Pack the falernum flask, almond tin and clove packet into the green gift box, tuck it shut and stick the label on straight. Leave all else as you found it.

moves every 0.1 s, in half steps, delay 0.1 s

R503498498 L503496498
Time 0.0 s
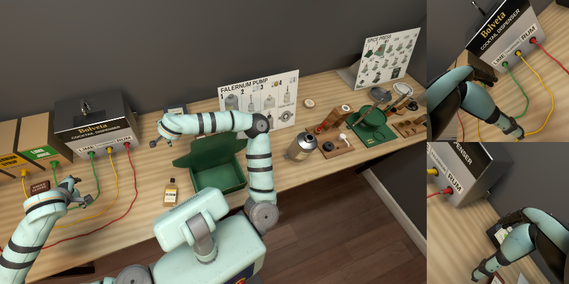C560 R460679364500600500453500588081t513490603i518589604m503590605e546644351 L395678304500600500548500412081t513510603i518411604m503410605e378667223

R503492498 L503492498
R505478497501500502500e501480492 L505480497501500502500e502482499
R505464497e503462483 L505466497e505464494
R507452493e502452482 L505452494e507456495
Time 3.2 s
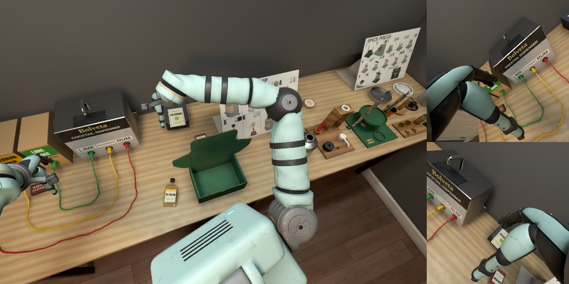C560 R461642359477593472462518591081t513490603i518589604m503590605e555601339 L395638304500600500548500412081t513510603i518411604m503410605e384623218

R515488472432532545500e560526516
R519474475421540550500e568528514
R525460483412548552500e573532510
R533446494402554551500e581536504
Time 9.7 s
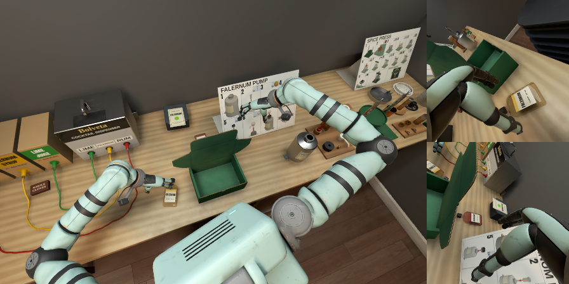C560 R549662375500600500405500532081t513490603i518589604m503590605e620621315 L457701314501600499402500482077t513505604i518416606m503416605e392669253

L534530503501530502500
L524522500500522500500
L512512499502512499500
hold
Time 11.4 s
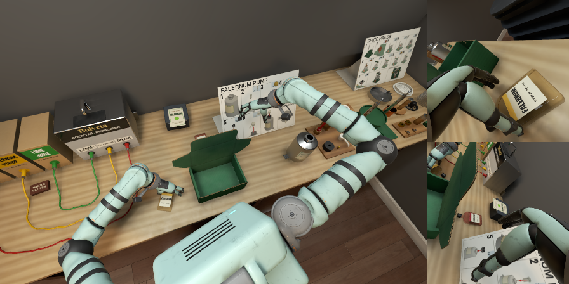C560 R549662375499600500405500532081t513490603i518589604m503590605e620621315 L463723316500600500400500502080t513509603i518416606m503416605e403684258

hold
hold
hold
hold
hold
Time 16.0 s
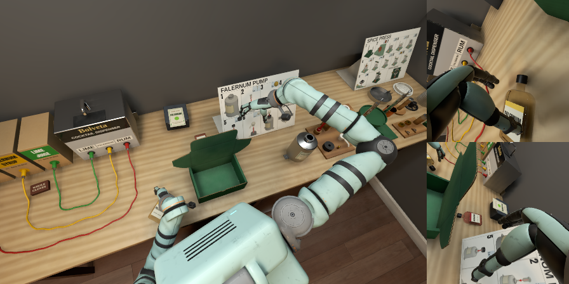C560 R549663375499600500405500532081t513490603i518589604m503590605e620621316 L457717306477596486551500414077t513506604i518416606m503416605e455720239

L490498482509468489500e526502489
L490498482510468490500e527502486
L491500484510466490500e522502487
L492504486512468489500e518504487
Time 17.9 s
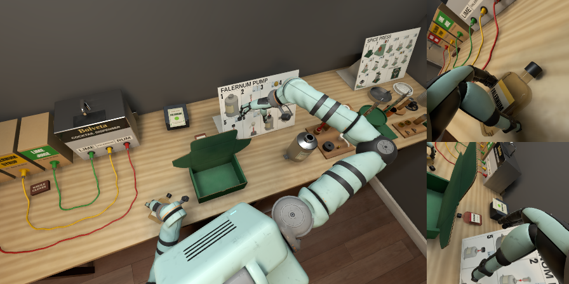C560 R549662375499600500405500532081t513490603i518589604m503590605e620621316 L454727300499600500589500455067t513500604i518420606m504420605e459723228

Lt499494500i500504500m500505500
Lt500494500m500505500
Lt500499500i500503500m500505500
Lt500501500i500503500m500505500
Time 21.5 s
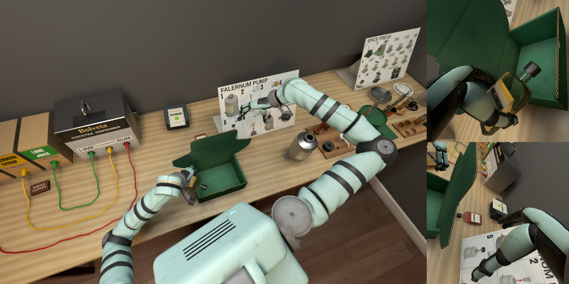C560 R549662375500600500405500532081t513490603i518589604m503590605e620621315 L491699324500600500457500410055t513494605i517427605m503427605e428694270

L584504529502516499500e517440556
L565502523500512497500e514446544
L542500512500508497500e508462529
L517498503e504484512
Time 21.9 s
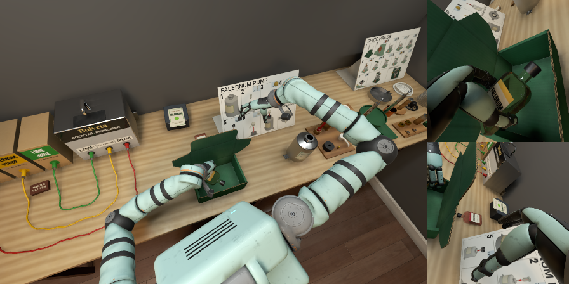C560 R549663375499600500405500532081t513490603i518589604m503590605e620621315 L505700329499600499448499414055t513494605i517427605m503427605e430684279

L502496499e501498502
Le500502500
L499496498502500499500
L500510497
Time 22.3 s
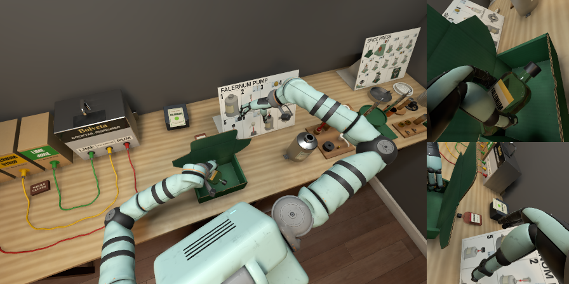C560 R549663375499600500405500532081t513490603i518589604m503590605e620621315 L507701330500600500448500415055t513494605i517427605m503427605e431682281

L502532499t500477497i500515499
L500552500
L500564500502500499500
L500562497
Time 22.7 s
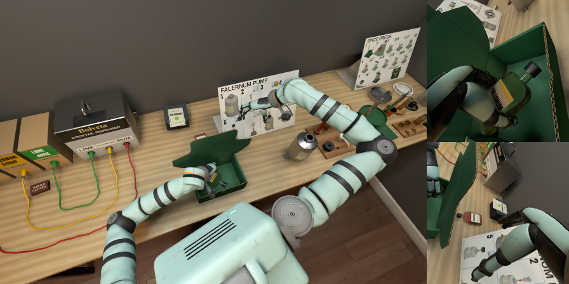C560 R549663375499600500405499532081t513490603i518589604m503590605e620621315 L507710330500600500448500415055t512494605i518427605m503427605e431686278

L500552497
L500542497
L499534498
L499524496
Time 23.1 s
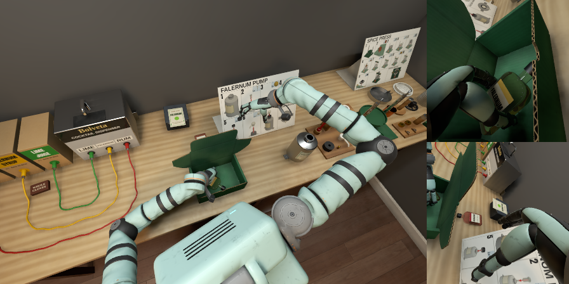C560 R549662375499600500405500532081t513490603i518589604m503590605e620621315 L507723330501600500448501415055t512494605i518427605m503427605e432694273

hold
hold
hold
L499502498
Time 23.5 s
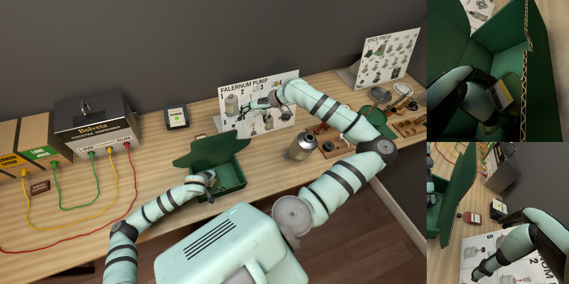C560 R549662375499600500405500532081t513490603i518589604m503590605e620621315 L507725330501600501448501415055t512494605i518427605m503427605e432695272

L499506498
hold
L500498497
hold
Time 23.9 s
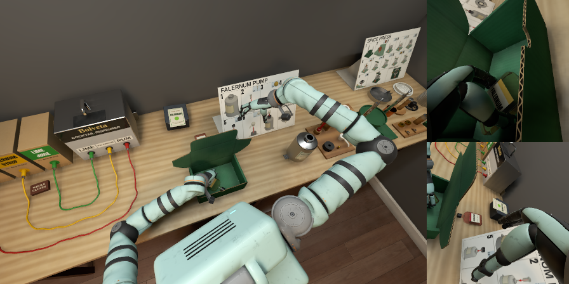C560 R549663375499600500405500532081t513490603i518589604m503590605e620621315 L507726330501600501448501415055t512494605i518427605m503427605e432695272

hold
Lt501483498i500511499m500507499
L498494497t500494500i500504500m500502500
Lt500501500i500499500m500499500
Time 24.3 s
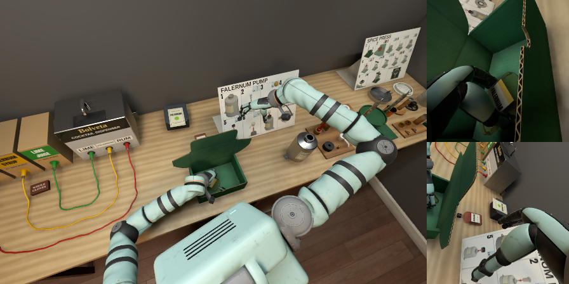C560 R549663375499600500405500532081t513490603i518589604m503590605e620621315 L507726330501600501448501415055t512495604i518427605m503427605e432695272

L499490498t500501500i500498500m500498500
L500470497t500501500i500498500m500498500
L499450496t500501500i500498500m500497500
L498436494t500506500i500495500m500495500
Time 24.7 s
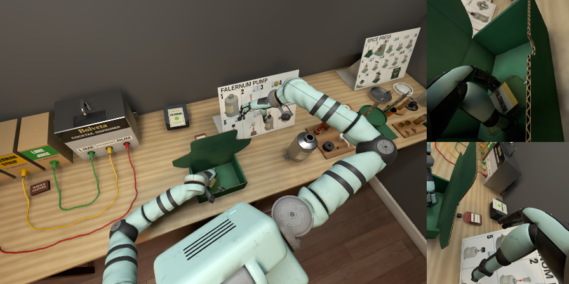C560 R549662375499600500405500532081t513490603i518589604m503590605e620621315 L507722330501600501448501415060t512497604i518425605m503424605e432694273

L496426488t501507500i500494500m500494500
L486416476t501505500
L475414464
L460418457
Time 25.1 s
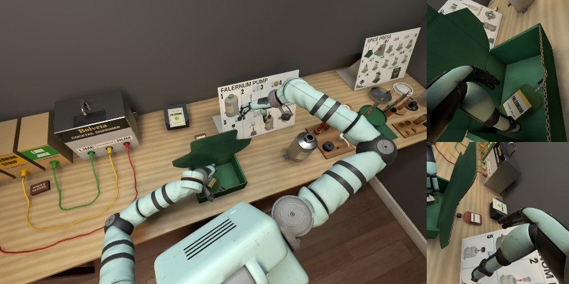C560 R549663375499600500405499532081t513490603i518589604m503590605e620621315 L505705327501600501448501415072t513503604i518419605m503419605e429687277

L447424456
L442426455
L442428455e445448492
L445430456e448446488
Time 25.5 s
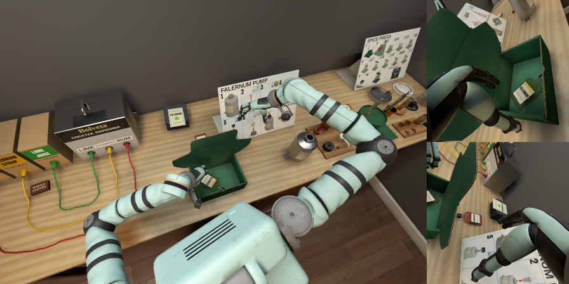C560 R549662375499600500405499532081t513490603i518589604m503590605e620621315 L494688317501600502448502415072t513503604i518419605m503418605e418677277

L449434458e451444485
L460446467498500501500e461450486
L471460476e473462489
L482478485
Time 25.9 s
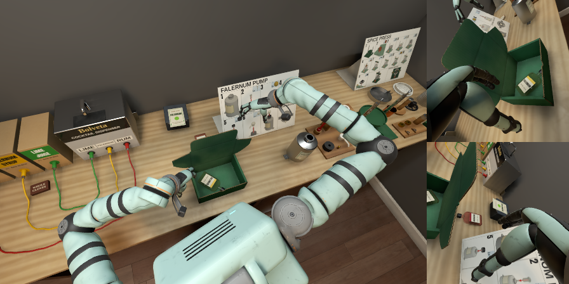C560 R549662375499600500405499532081t513490603i518589604m503590605e620621315 L483675309501600501448502415072t513503604i518419605m503418605e406664273

L494492495
hold
hold
hold
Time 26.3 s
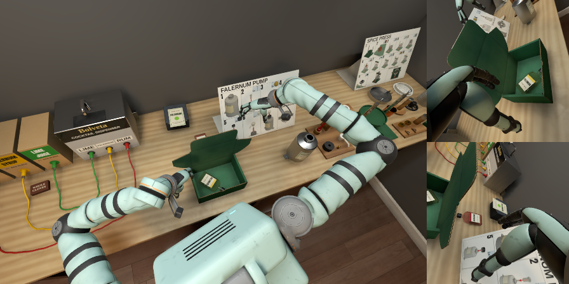C560 R549663375499600500405500532081t513490603i518589604m503590605e620621315 L483674309500600501448501415072t513503604i518419605m503418605e405663273

B499497501
B496492503
R503498498 B494487506
B491481508
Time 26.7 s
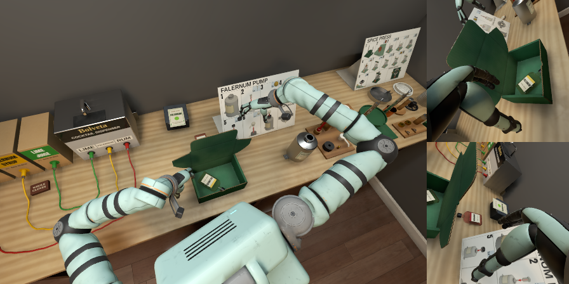C560 R550662376500600500405500532081t513490603i518589604m503590605e621621316 L484675309501600501448501414072t513503604i518419605m503418605e407663272

B488475510
B486470512
B485465514
B483460516
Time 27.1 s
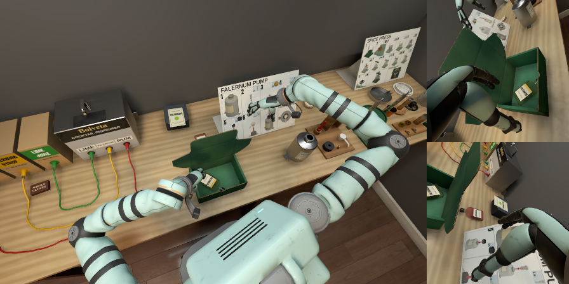C560 R560662378500600500404500528081t513490603i518589604m503590605e634621321 L497674308501600501452501412072t513503604i518419605m503418605e422663269

B480456518
B478452520
B477448521
B476445522
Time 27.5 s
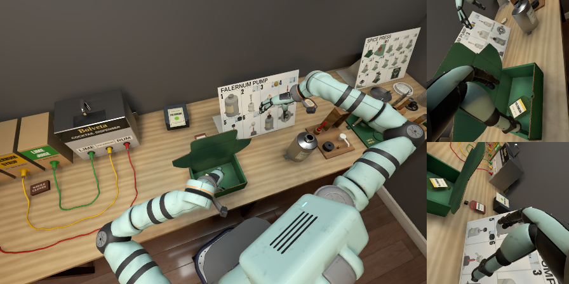C560 R574662382500600500402500522081t513490603i518589604m503590605e652621331 L516674309501600501457501410072t513503604i518419605m503418605e443663265

B475442523
B473440525
B472438526
B472436526
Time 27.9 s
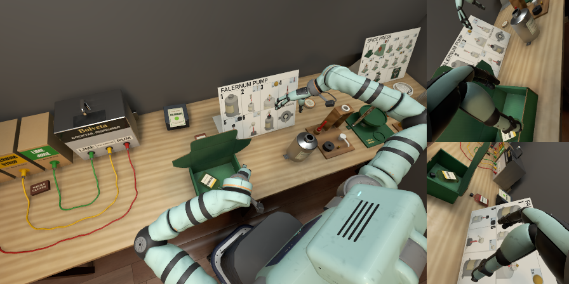C560 R590663389500600500401500515081t513490603i518589604m503590605e668621340 L536674312500600501463501407072t513503604i518419605m503418605e463663263

B472435526
B472435526
B472435526
B472435526
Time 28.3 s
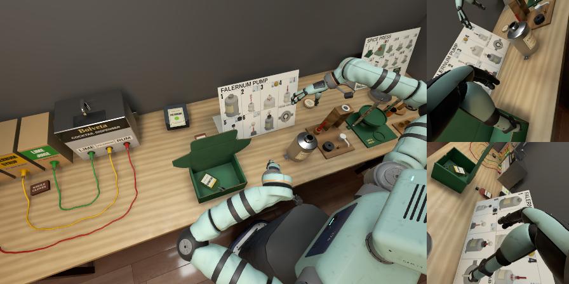C560 R611663399499600500400499506081t513490603i518589604m503590605e695621360 L565674317500600501472501404072t513503604i518419605m503418605e500663262

B472436526
B472438525
B473440525
B475443524
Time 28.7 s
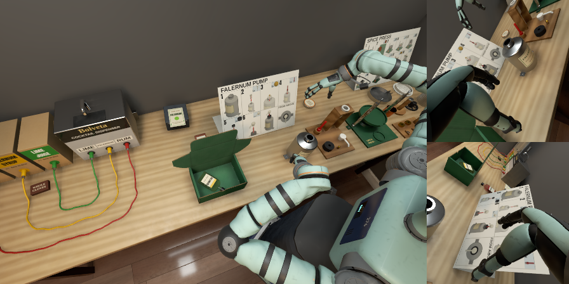C560 R627663408500600500400500499081t513490603i518589604m503590605e711621372 L586674323500600501479501402072t513503604i518419605m503418605e521663263

B476446522
B477449521
B479453519
B481457517
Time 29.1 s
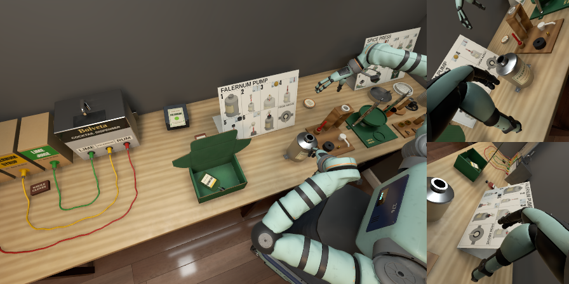C560 R642663418500600500400499492081t513490603i518589604m503590605e731621392 L608674331500600501486501401072t513503604i518419605m503418605e552663266

B483461516
B485466514
B487471512
B489476510
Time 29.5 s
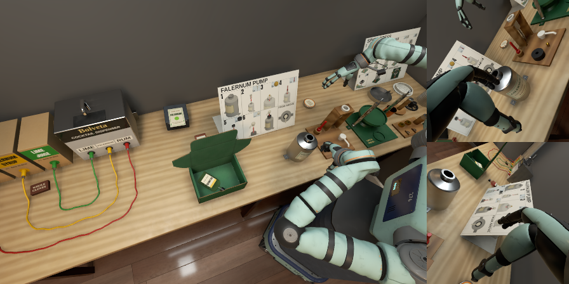C560 R650663425499600500401499488081t513490603i518589604m503590605e739621400 L620674336500600501490501400072t513503604i518419605m503418605e564663269

B491481507
B494487505
B497493503
hold
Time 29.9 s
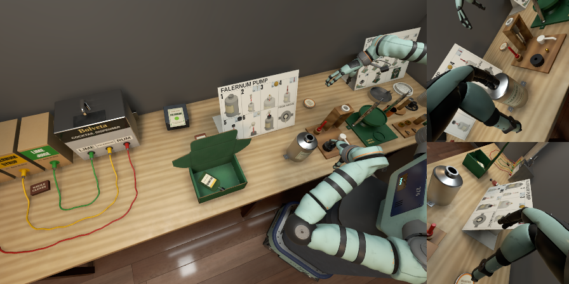C560 R655663428499600500401499485081t513490603i518589604m503590605e744621407 L626674339500600501492501400072t513503604i518419605m503418605e573663271

hold
hold
hold
hold
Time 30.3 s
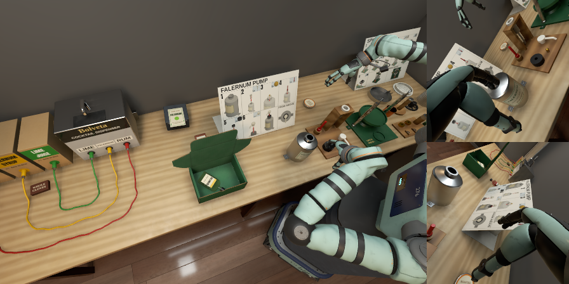C560 R654663428500600500401500485081t513490603i518589604m503590605e745621407 L625674338500600501492501400072t513503604i518419605m503418605e573663271

hold
hold
hold
R500516507
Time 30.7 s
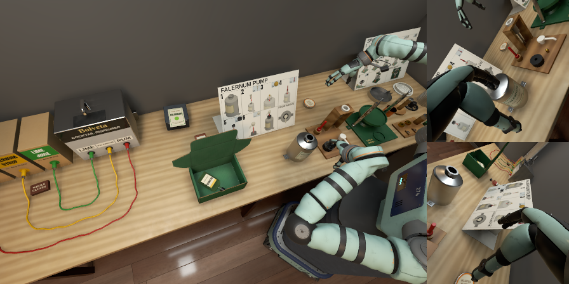C560 R655663428500600500401499486081t513490603i518589604m503590605e745621407 L626674339500600501492501400072t513503604i518419605m503418605e573663271

R502540520500502500500
R505558531500504500500
R505570538500504500500
R504578541502504499500
